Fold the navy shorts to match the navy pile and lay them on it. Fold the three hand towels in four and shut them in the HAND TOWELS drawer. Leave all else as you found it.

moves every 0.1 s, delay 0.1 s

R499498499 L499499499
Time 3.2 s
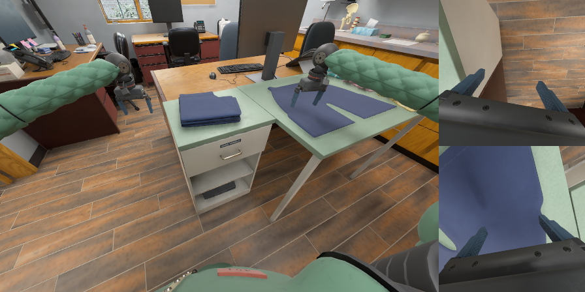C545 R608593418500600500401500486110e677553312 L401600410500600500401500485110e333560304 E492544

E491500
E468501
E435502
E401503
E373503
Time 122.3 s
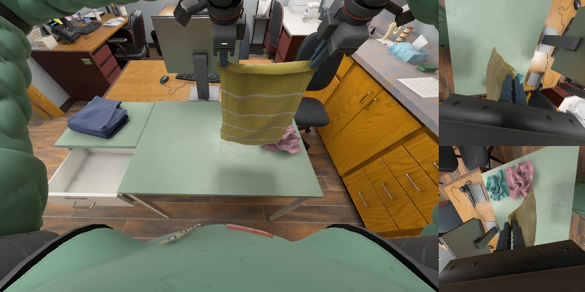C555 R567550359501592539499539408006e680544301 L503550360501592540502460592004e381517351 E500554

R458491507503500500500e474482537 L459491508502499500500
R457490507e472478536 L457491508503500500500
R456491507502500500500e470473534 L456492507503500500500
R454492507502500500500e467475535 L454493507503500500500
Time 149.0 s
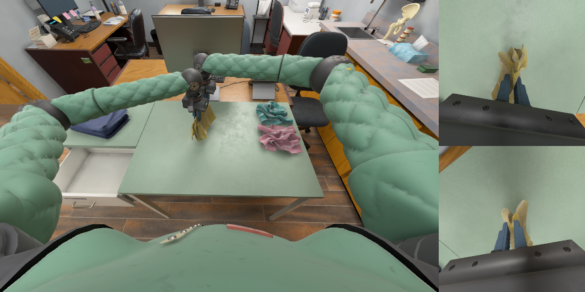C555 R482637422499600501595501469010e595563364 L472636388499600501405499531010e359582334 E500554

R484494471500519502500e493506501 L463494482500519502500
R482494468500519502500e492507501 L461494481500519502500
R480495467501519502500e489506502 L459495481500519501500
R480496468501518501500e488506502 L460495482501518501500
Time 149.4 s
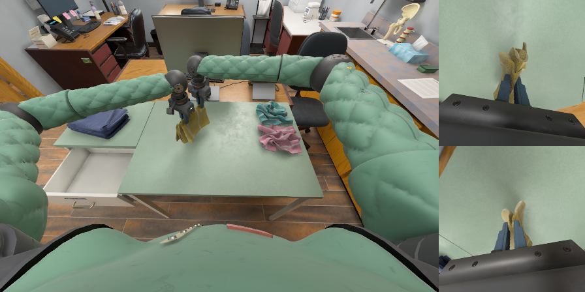C555 R475634410498600502583503445009e594562364 L457634381497600502417496555010e346577323 E500554

R479497468501519501500e486507502 L460496483501519502500
R478498470501518501500e482506503 L462497485501518502500
R477499471501517502500 L462498486501517502500
R476499472502517501500 L462499487502517501500
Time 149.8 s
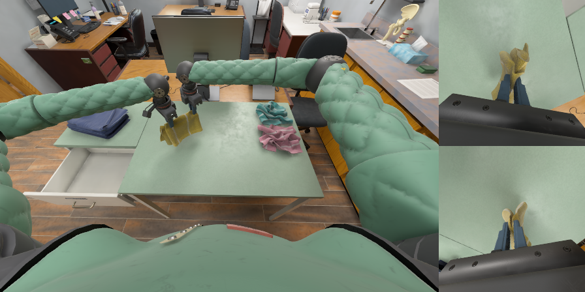C555 R466633398497600505566505426009e590563366 L440633375496600504434494575010e334572309 E500554

R475498472503517501500 L462498488502517501500e477489465
R472499471503517501500 L460498488502517502500e478488464
R470500472503516501500 L460498488503516502500e479487463
R468500471502516501500 L461500488503516501500
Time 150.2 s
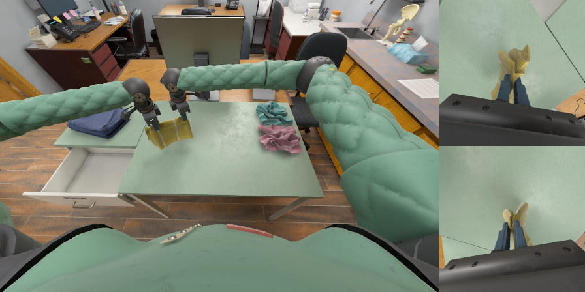C555 R455633386497600509547509412009e582565367 L424633370496600508454491588010e323567293 E500554

R466500471502517501500 L459500489502517501500
R465500471503517501500 L459500489502517502500
R465502471503516501500 L460500490503516502500
R463502471503516501500e455508498 L460500491503516501500
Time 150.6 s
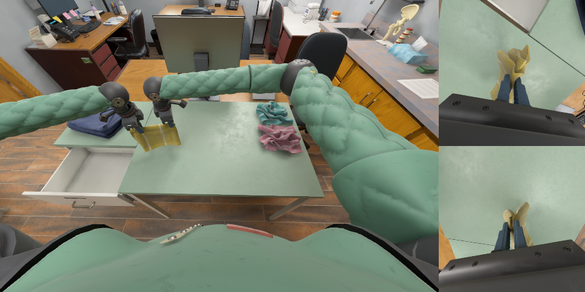C555 R441634375498599513526513404009e569567368 L407633366497599512475488596010e316562276 E500554

R466502474502515501500e457507497 L463500492502515501500
R469501476502513501500 L468501493502513501500
R478502482502510501500 L477502495502510501500
R484500488501507501500 L484500497502507501500
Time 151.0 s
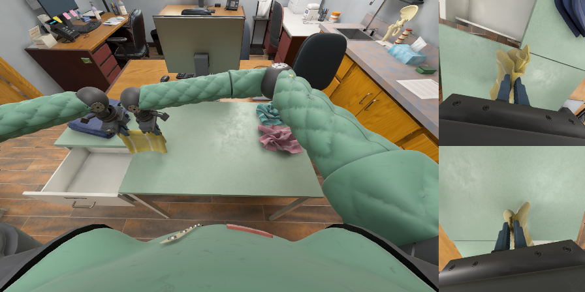C555 R427635364500599516505516401009e553570367 L392634363499599516495484599010e312557260 E500554

R493500493 L492499498501504501500
hold
R501498499
R501498499501501500500
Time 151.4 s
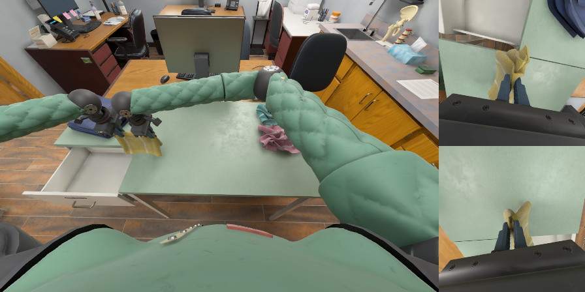C555 R423636361500599517499517401009e548572367 L387635362500599517502483599010e311556256 E500554

hold
hold
hold
hold
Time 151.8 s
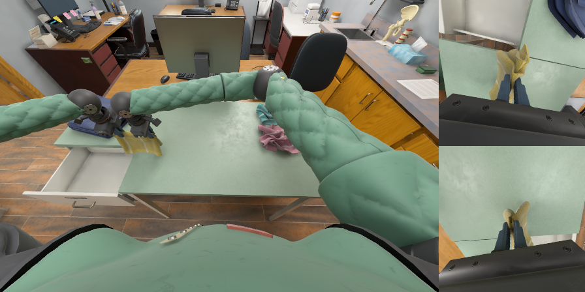C555 R422636361500598518499518402009e547571366 L387635362500599517502483599010e311556256 E500554

hold
hold
hold
hold
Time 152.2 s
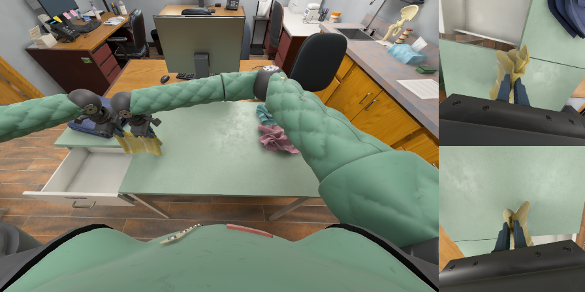C555 R422636361500598518499518402009e547571366 L387635362499599517501483599010e311556256 E500554

hold
B500502500
B500506500
B500511499
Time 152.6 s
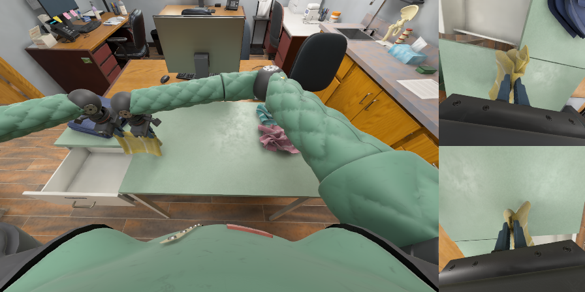C555 R422636361500598518499518402009e547571366 L387635362499599517501483599010e310556256 E500554

B500516499
B500521500
B500525500
B500530499
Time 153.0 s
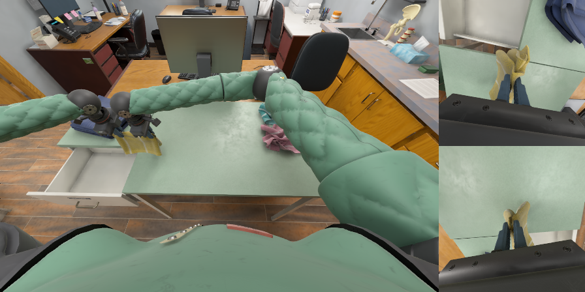C555 R422636361500598518499518402009e546571366 L386635362499599517501483599010e310556255 E500554

B501534499
B501537499
B500540499
B500542499
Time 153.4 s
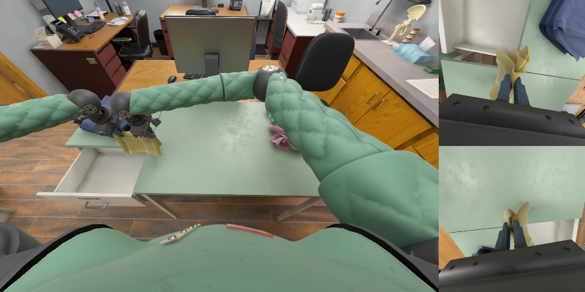C555 R422636361500598518499518402009e547571367 L386635362499599517501483599010e310556256 E500554

B500543499
B500545499
B500546499
B501546499
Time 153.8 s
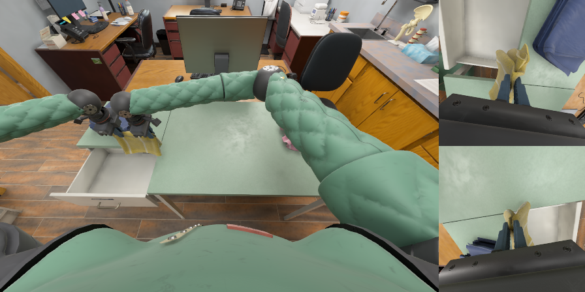C555 R422636361500598518499518402009e547571366 L387635362500599517501483599010e310556255 E500554

B501545499
B500544499
B500542499
B500539499
